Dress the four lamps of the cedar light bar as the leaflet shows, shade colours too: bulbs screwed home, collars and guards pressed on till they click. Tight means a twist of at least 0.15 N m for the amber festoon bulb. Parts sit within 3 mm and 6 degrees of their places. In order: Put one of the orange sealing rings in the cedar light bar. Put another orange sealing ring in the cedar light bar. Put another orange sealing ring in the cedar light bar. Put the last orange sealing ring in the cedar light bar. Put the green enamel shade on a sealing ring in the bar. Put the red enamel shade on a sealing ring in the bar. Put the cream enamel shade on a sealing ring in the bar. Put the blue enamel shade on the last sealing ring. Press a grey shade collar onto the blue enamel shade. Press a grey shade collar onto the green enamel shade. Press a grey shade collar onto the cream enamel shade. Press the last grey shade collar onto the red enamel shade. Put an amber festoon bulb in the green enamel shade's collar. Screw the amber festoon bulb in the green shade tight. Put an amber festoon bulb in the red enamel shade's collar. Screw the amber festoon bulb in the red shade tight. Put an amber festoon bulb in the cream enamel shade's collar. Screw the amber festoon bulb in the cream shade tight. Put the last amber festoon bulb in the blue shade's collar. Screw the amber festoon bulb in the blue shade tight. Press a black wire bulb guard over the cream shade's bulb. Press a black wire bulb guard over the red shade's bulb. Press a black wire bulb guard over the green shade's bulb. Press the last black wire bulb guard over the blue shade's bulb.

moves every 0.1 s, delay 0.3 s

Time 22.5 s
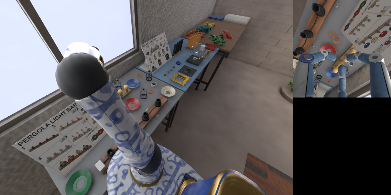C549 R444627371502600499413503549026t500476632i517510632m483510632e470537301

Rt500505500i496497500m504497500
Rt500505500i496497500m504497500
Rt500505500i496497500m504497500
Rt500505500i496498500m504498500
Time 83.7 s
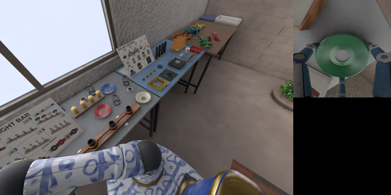C549 R357689250500600500459500409123t500432646i560535646m439535646e426583260

R501495501t500506500i491495501m510495501
R501489501m508497501
R502480502i491497501e507487497
R505472504500501500500e510480498
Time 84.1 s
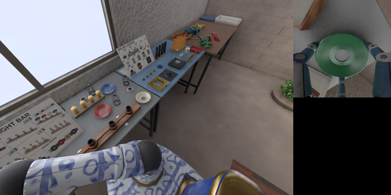C549 R357688250500600500459500409122t500428648i560533647m441533647e426582260

R511465509500502500500m508496501
R518462517500504500500m509496501
R527466525500510500500
R535472531500515499500
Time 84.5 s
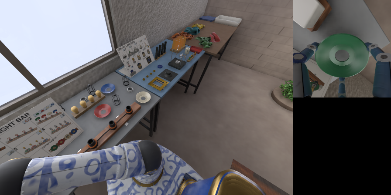C549 R360677253499600500457499410121t500430647i559533647m441533647e431573260

R540476535500517499500
R542479538500519499500
R543485538500519498500
R541492536500518498500
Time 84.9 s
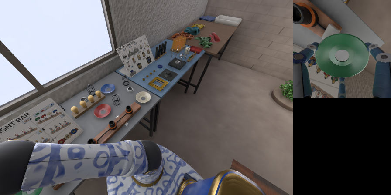C549 R373664265498600500441499419121t500430647i559533647m441533647e442556265

R534499531501514499500e517485507
R527505525501509499500e510491504
R518509516500505499500
R510511509500502499500
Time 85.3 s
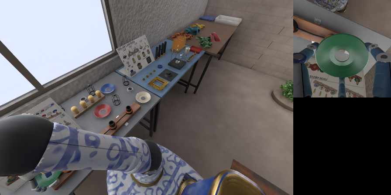C549 R390660280499600500423499436121t500430647i559533647m441533647e452545271

R504508504
R502504502
hold
hold
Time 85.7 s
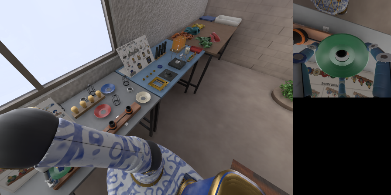C549 R395664284499600500420500440121t500430647i559533647m441533647e453545272

hold
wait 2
R499502500
R499504500
R499506500
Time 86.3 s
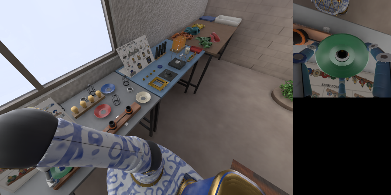C549 R396665285500600500420500440121t500430647i559533647m442533647e452545272

R500508500
R500510500
R500512500
R500514500
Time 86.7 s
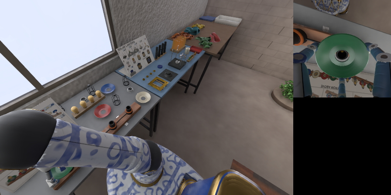C549 R395668285500600500420500440121t500430647i559533647m442533647e451546272

R500514500
R500511500
R500508500
R500504500
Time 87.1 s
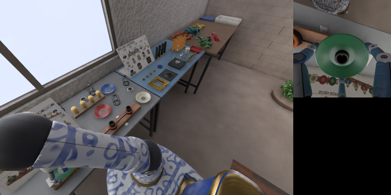C549 R395673285500600500420500440121t500430647i559534647m442533647e447549272

hold
Rt500505501m508498501
hold
Rt500504501i494497501m506498501
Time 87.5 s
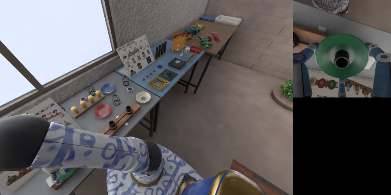C549 R395676285500600500420500440121t500430647i559533647m442533647e446550272

R500499500t500501500i498499500m502499500
R500498500t500499500i501500500m499500500
Rt500499500i501501500
Rt500498500i501501500m498501500
Rt500498500i502501500m498501500
R500498500t500494500i505503500m494504500
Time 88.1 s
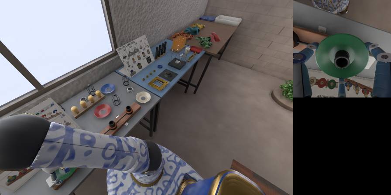C549 R395675285500600500420500440124t500428647i561534647m440533646e446550272

R501494501t500491500i509506500m490507500
R501489502t500492500
R502482506
R503477513
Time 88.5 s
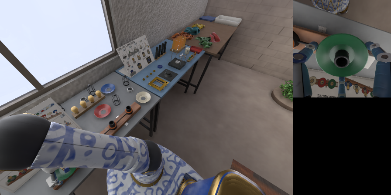C549 R395674285500600500420500440137t500422647i566537647m434537646e447549273

R506478527500501500500
R509483541500502500500
R512490552500503499500e505496519
R513495558500504499500
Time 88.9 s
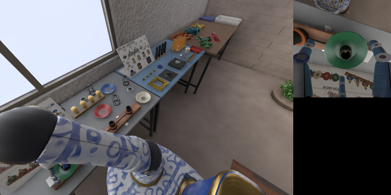C549 R396666291499600500420500440142t500418647i571541647m429541646e452545276

R513499560501505499500
R513500560501505500500
R514501559500505500500
R514502559500506500500
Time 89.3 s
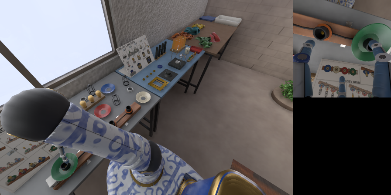C549 R402663314500600500417500445142t500418647i571541647m429541646e453544286

R513507559501506500500
R513511559501505500500e490515529
R513514558501505500500
R514515557501505500500
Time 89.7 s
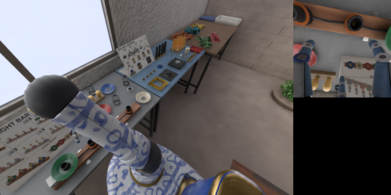C549 R407664340500600500413500452142t500418647i571541647m429541646e451547299

R514515556501504500500
R513514554501504500500
R510515546
R508516535
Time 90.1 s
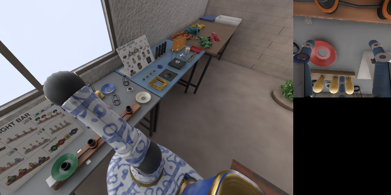C549 R413671364500600500409500457142t500418647i571541647m429541646e448556313

R505516522
R502514511
R500509504
R500504502
